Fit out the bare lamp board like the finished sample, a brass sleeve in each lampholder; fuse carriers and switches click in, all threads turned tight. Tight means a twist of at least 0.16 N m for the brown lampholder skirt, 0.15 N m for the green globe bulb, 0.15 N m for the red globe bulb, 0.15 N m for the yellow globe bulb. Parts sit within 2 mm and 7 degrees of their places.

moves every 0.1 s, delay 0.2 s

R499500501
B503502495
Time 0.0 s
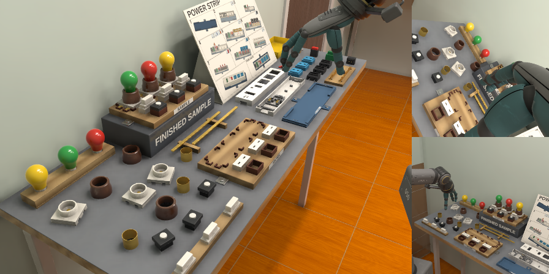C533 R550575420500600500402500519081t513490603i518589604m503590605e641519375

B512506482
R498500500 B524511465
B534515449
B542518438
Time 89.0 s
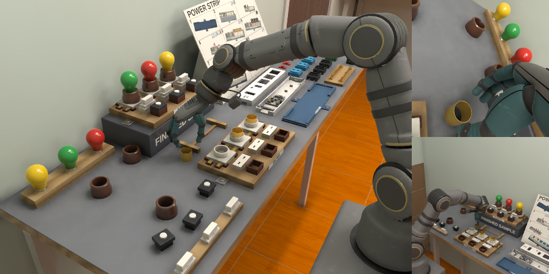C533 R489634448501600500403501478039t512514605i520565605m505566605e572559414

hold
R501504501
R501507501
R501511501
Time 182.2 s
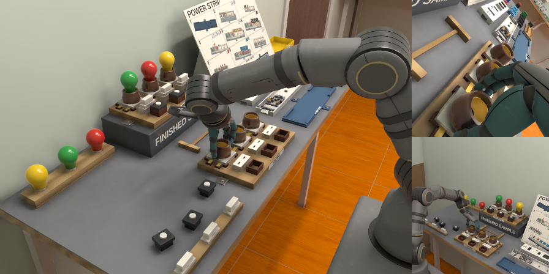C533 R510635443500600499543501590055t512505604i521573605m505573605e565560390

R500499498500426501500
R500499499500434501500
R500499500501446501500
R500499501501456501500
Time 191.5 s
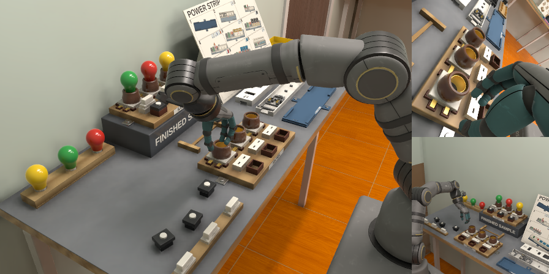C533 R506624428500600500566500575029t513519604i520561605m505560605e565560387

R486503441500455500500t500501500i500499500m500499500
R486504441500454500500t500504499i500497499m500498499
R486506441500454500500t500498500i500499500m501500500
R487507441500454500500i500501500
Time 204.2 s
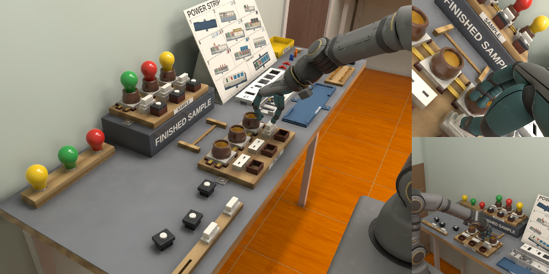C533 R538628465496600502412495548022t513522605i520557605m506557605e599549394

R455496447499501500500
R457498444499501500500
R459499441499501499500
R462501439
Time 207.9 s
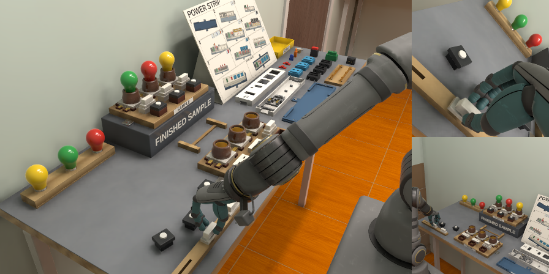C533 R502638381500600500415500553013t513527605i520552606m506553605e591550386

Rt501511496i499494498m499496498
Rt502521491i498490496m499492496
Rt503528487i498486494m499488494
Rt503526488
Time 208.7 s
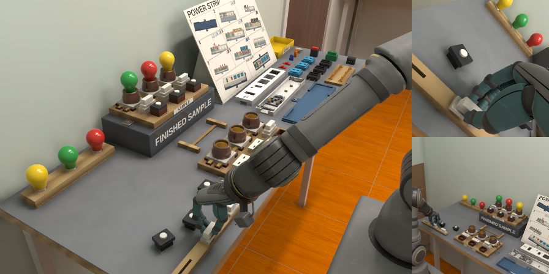C533 R502639381500600500415500553007t512530604i520549605m505550605e590550387

R500488501
R501479503
R503475508
R508474521
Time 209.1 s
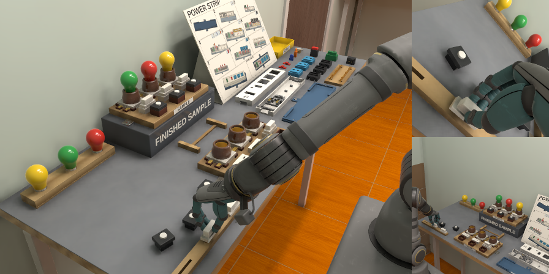C533 R502637381500600500415500553007t512530604i520549605m505550605e591549386

R515477535500500501500
R521482550
R525487560
R527492565500500501500
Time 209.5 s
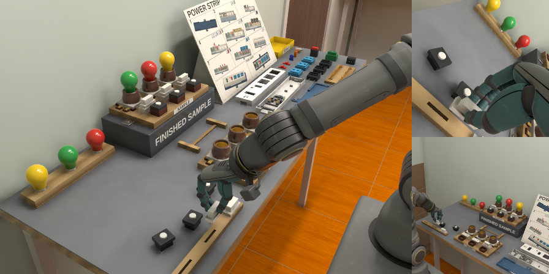C533 R504630386500600500415500553007t512530604i520549605m505550605e598549383

R528495567500500502500
R528497568
R529499568
R529501569501500501500
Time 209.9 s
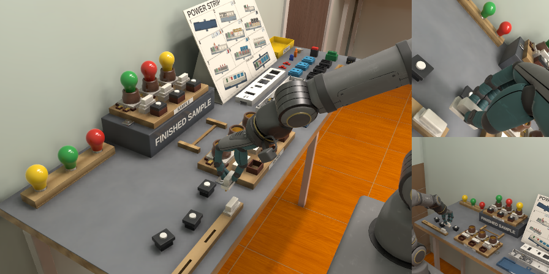C533 R514626408498600500415498553007t512530604i520549605m505550605e608549381

R529503568501500501500
R528504568501500501500
R527505566501500501500
R525506559
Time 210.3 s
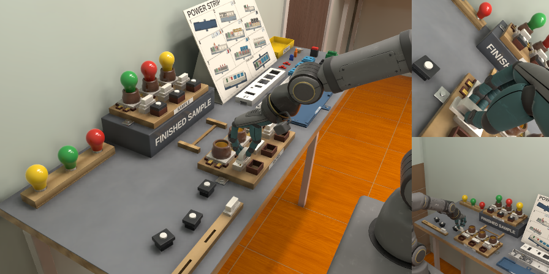C533 R523627429496600499415497553007t512530604i520549605m505550605e611549384

R521507550501500501500
R516507537
R510506525
R506504515
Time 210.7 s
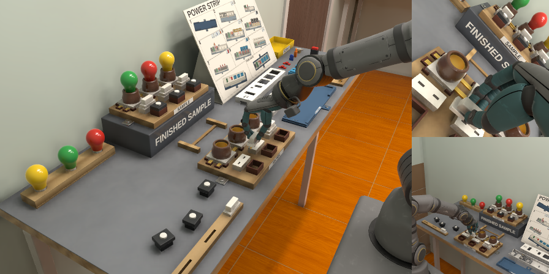C533 R530629447495600500415496553007t512530604i520549605m505550605e610549390

hold
hold
hold
hold
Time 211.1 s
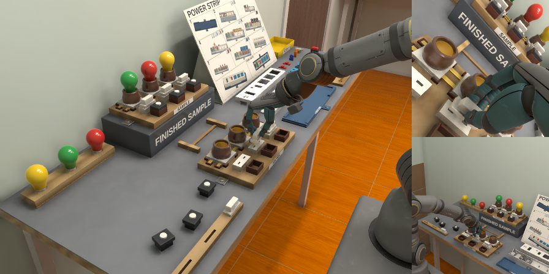C533 R532630452494600500415495553007t512530604i520549605m505550605e608549392

hold
hold
R499500500
R499500499
hold
Rt505526488m499488494
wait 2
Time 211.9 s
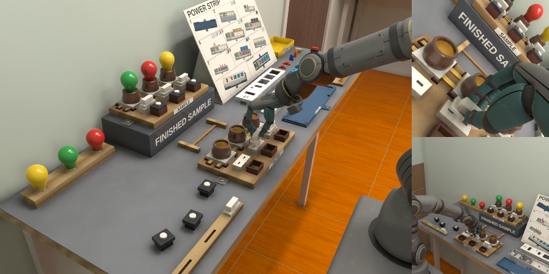C533 R532630452495600500415495553007t512530604i520549605m505550605e608549392

R499500501499502498500
R499500501498503496500
R499501501499504496500
R499502501
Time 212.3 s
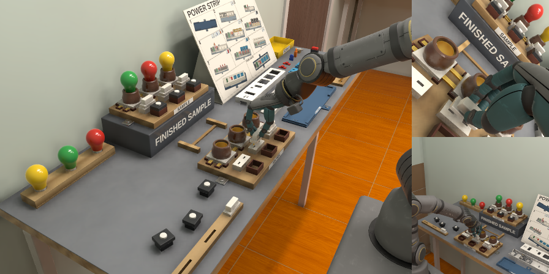C533 R532630452495600500415496553007t513530604i519550605m504550605e608549392

R499503501500501499500
R500504501
R500504501
R500505501
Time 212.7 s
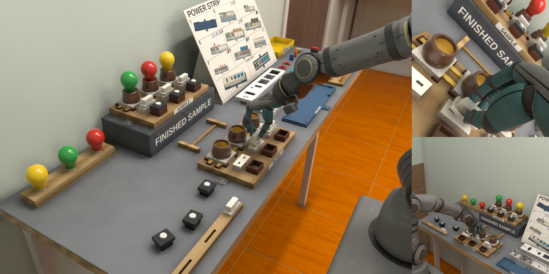C533 R532630452498600499417499556007t513530604i519550605m504550605e606549391

R500505501
R499505500
R500505500
hold
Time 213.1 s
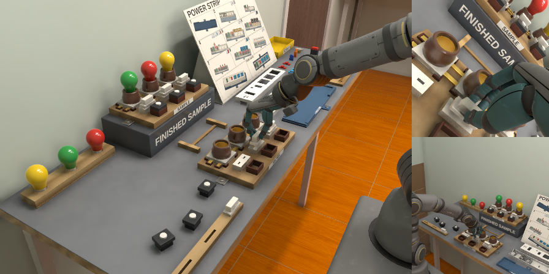C533 R532632452498600499417499556007t512530604i519549605m504550605e605549392

hold
hold
R500506500
R500510500
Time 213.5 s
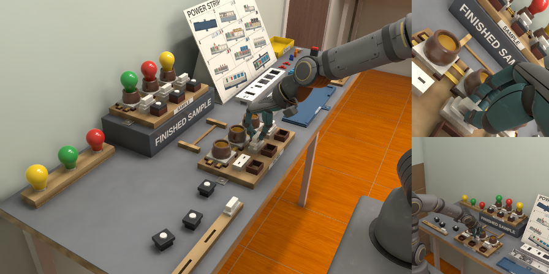C533 R532632452498600500417499555007t512530604i519549605m504550605e605549392

R500513500
R500514500
hold
R500508500
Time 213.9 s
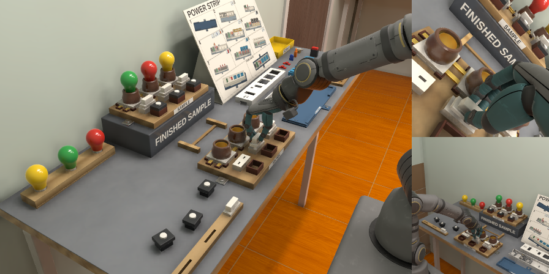C533 R532634452498600500417499555007t512530604i519549605m504550604e604549392

R500503500
R500498500
R500497500
hold
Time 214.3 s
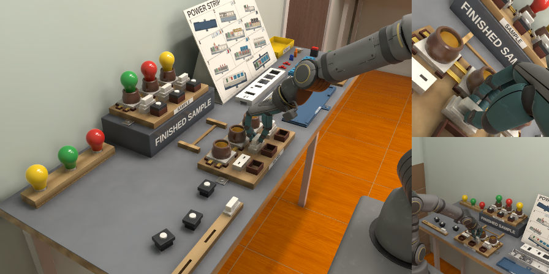C533 R532634452498600500417499555007t512530604i519549605m504549604e603549392

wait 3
R500499500t502514495i499493497m501494497
Rt501500500i500499500m500499500
Rt500499500i500501500m500501500
R500500500t500498500i500501500m499501500
Rt500498500i500502500m499502500
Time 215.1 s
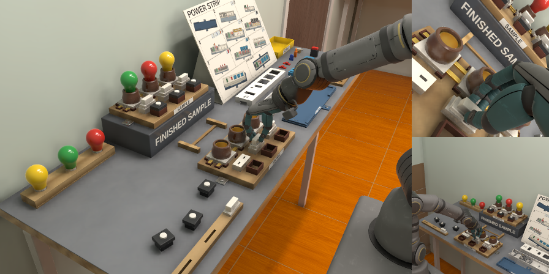C533 R532634452498600499417499556009t512529605i520550605m505551605e604549392

R500499500t500498500i500502500m500502500
R500495500t500497500i500503500m500503500
R500490499
R497486492t501496500i500504500m501504500
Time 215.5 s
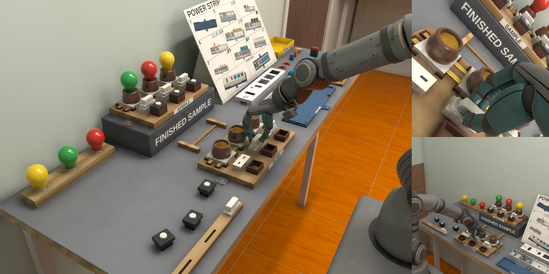C533 R532633452498600499417499556015t512526605i520553606m504553605e604549392

R494485482m501502500
R488487467
R483490453500499500500m501500500
R479494442
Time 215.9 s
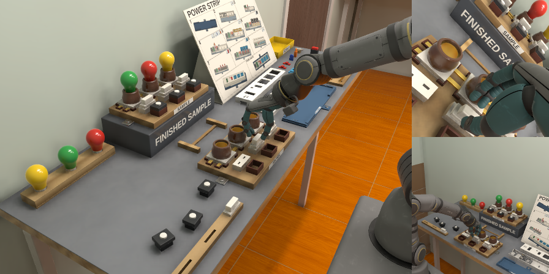C533 R531630450498600499417499556021t512523605i520556606m504557605e607549391

R477497437500499499500
R477500434500499499500
R477503434
R477505435500499500500e497500492
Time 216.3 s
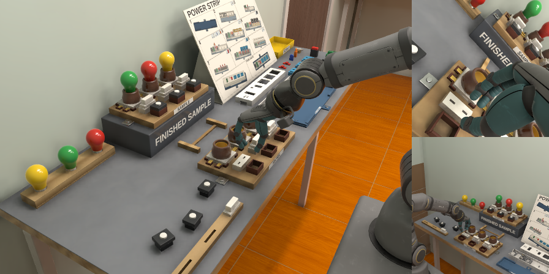C533 R524627431499600500416499555023t513522605i520557606m505557605e611549385

R477507437499499500500
R480509444499498500500
R483510453
R488511467
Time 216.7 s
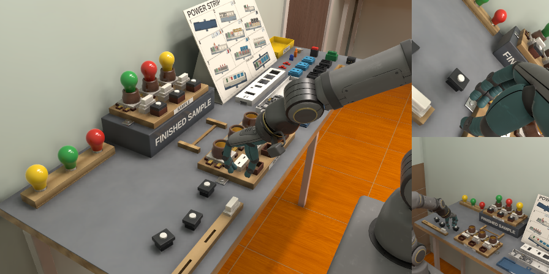C533 R517629410500600500416499554023t513522605i520557606m505557605e611549382

R492510479
R496507490
hold
hold
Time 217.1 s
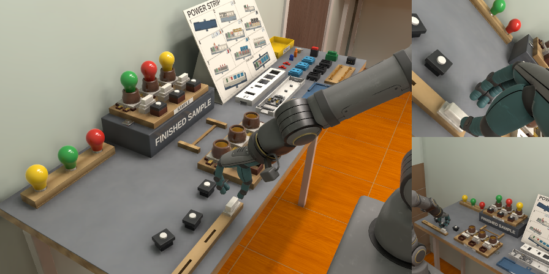C533 R513632399500600500415500553023t513522605i520557606m505557605e607549381

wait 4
R500500502
hold
hold
hold
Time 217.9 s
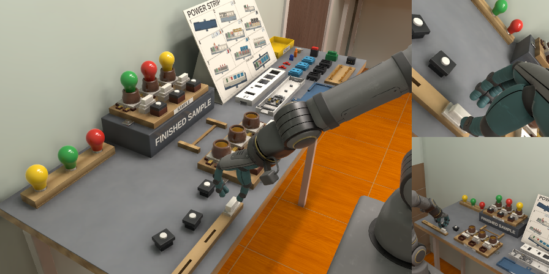C533 R513633399499600500415500553023t513522605i520557606m505557605e606549381

hold
R500504501500500499500
R500508501
R500512501
R500514501t500504500i500496500m500497500
R500512501t500506500i500494500m500495500
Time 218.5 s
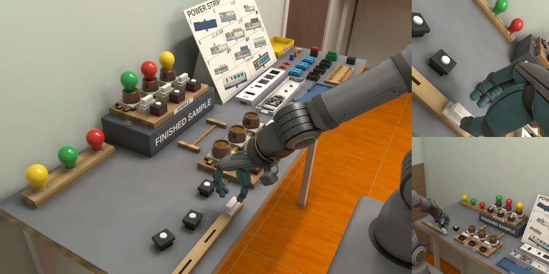C533 R513634399500600500415500553023t513522605i520557606m505557605e605549382

R500510501t500506500i500494500m500495500
Rt500506500i500494500m500495500
Rt500505500i500494500m500495500
Rt500500499i500499500m500495500
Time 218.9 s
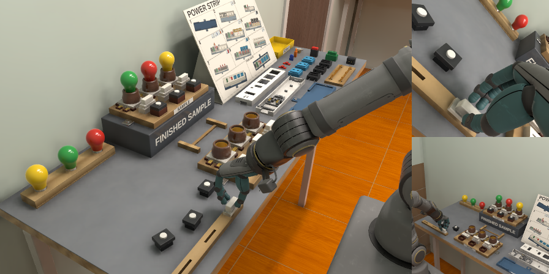C533 R513638399500600500415500553013t513527605i520552606m505553605e603549382

Rt501510497i499494498m500496498
Rt502521491i498490495m499492495
Rt503528487i497486494m499489493
hold
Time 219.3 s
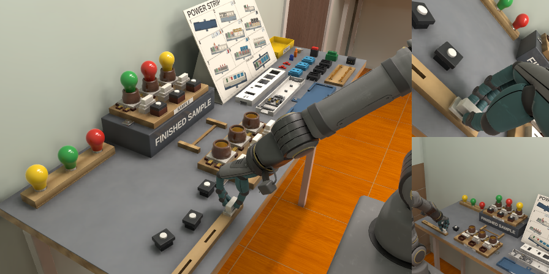C533 R513638399500600500415500553009t513528605i520549606m506549605e602549382

Rt503526488
hold
hold
R500495501
R500489502
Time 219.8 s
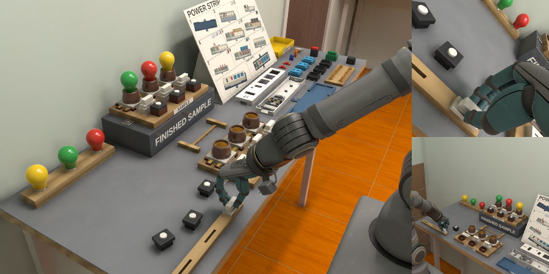C533 R513639399500600500415500553007t513530604i519550605m506550605e602549382

R501481504
R502476509
R504475521500500501500
R507477535
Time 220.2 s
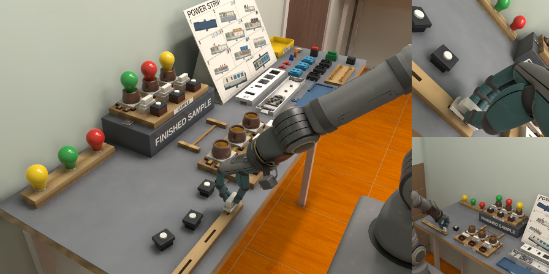C533 R514635399500600500415500553007t513530604i519550605m506550605e604549382

R510483548500500502500
R513489557500500502500
R514495561500500503500
R514499560
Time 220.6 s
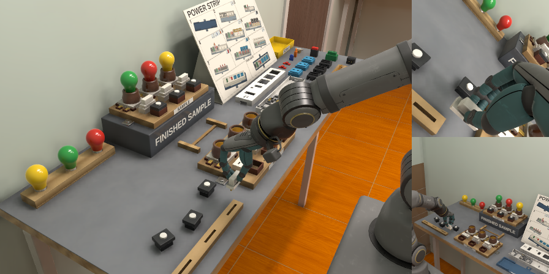C533 R516628410499600500415499553007t513530604i519550605m506550605e609549382

R512503554501500502500
R510504545
R507506532
R504505521
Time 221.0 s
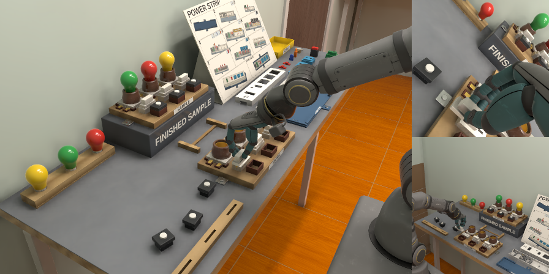C533 R520628428496600499415497553007t513530604i519550605m506550605e609549385

R502504511
R501502506
hold
hold
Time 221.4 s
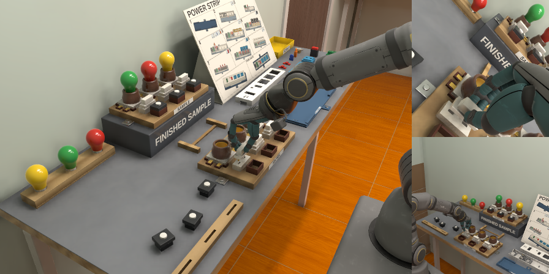C533 R521629435496600500415496553007t513530604i519550605m506550605e607549388

hold
R500502500499499500500
R499503500498499499500
R499505500
R499504501498499499500
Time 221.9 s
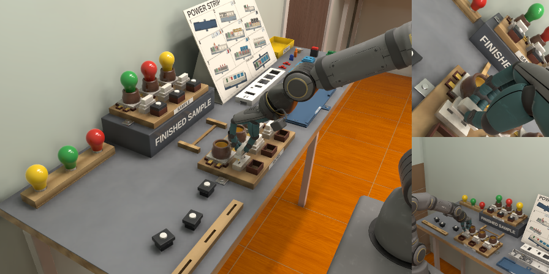C533 R521630435496600500415496553007t513530604i519550605m506550605e607549388

R500505501
R500505501
R500505500
R500505500
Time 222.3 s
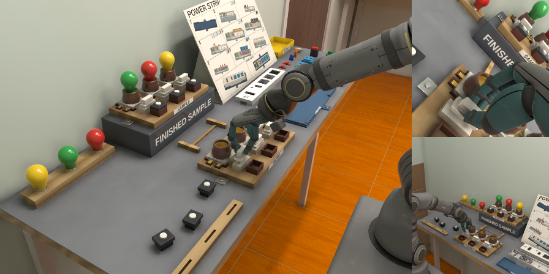C533 R521631435497600498414498552007t513530604i519550605m506550605e606549389

R500504501
hold
R500503501
hold
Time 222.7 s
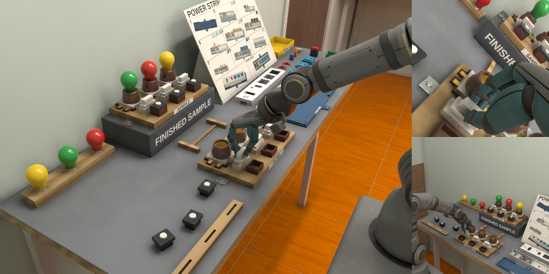C533 R521632435497600498414498552007t513530604i519550605m506550605e605549389

Rt502525489i499486494
hold
R500504500
R500508500
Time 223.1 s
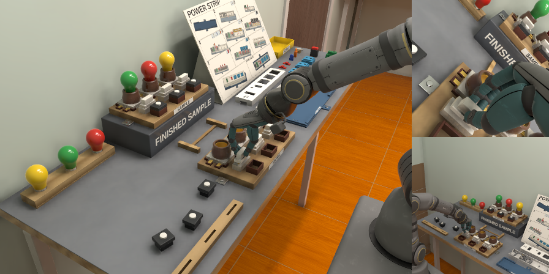C533 R521632435497600498414498552007t513530604i520549605m506549604e605549389

R500511500
R500514500
R500513500500500499500
hold
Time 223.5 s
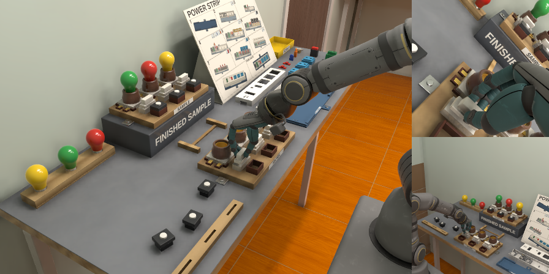C533 R521633435496600498414498552007t513530604i521549605m506549604e605549389

R500506500t503526488
R500500500
R500498500
R500498500
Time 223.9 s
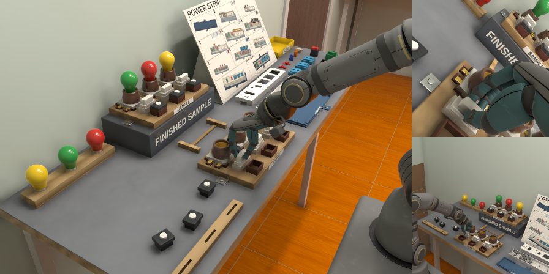C533 R521634435497600498415498552007t513530604i521549605m506549604e604549390

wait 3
Rt501514496i498493498m499494498
Rt500501500i500499500m500499500
Rt500499500i500501500m500501500
R500500500t500499499i500501499m500501499
Rt500498499i500502499m500502499
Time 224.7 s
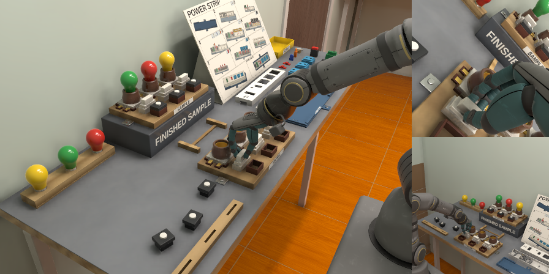C533 R521634435497600498414499552009t513529605i521550606m505550605e604549389

R500499500t500498500i500502500m500502500
R500494500t500497500i500503500m500503500
R500490499500501500500t500496500i500504500m500504500
R496486493500507500500t500491500i500508500m500509500
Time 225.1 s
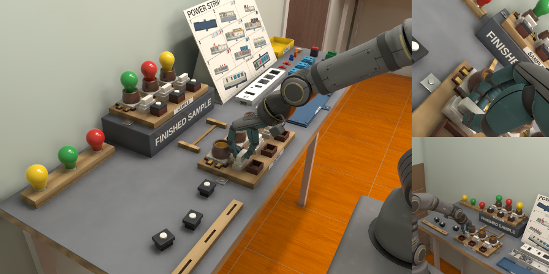C533 R521634435497600498414499552013t513527604i521552605m506552604e605549389

R491486485500514499500t500487500i499513500m500514500
R485489477500524499500t500488500i499511500
R480492470500531499500
R476495465500537499500
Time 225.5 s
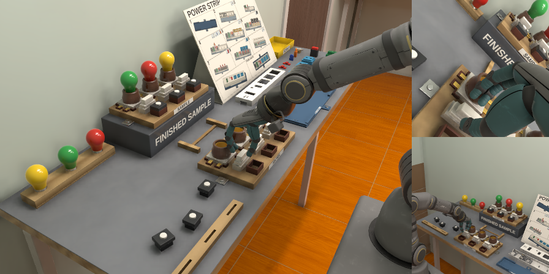C533 R521631434497600498416499555026t513520604i521559605m506559605e606549387

R473497462501541500500
R472498459501543500500
R471500458501545501500
R471502457501545501500
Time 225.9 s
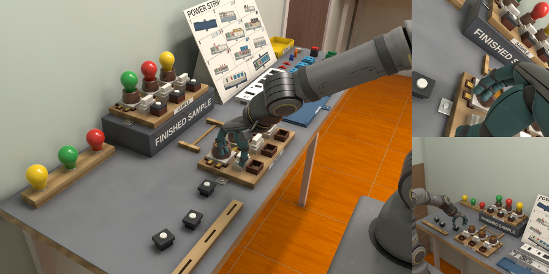C533 R515628424499600498438501579045t513511604i520568605m506568605e600549385

R471505456500545500500
R472507457500544499500
R473509458500544499500
R476511462500540499500
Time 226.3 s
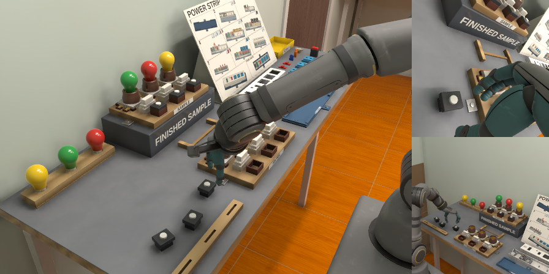C533 R504629409498600500489500599045t513510604i520568605m506568605e583551391

R480512466500535499500
R485512475500526499500
R490511483500517500500
R495508492500509500500
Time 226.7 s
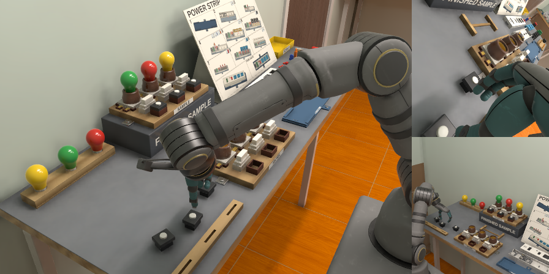C533 R496632396499600500533500594045t513510604i520568605m506568605e562562391

R498504496
hold
hold
R500500501
